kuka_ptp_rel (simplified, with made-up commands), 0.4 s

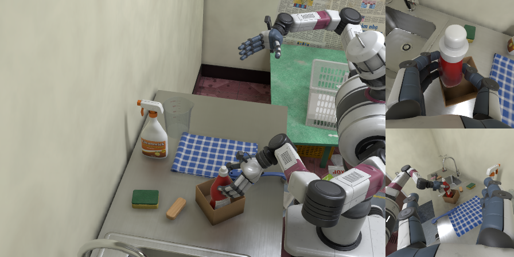R joints 158 79 38 117 0 -37 28, 481 -203 386, 33 94 -7, 91 -34 -24, 126, tips 0 -75 145, 23 74 147, 0 74 147, -23 74 147. L joints 125 54 57 137 45 85 18, 540 284 165, 74 29 -60, 35 -94 -1, 43, tips 0 31 145, 23 -26 146, 0 -30 147, -23 -27 147. Torso joints 226. Camera 479 1311 1317, 12 -74 -66, -98 -18 2

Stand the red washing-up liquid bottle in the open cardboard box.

R: PTP_REL {A1 -0.11, A2 -0.10, A3 0.04, A4 -0.05, A5 0.12, A6 0.02, A7 -0.11}
L: PTP_REL {A1 -1.92, A2 -0.01, A3 -1.64, A4 -0.09, A5 -3.08, A6 -0.62, A7 1.50}
L: GRIP(27.9)
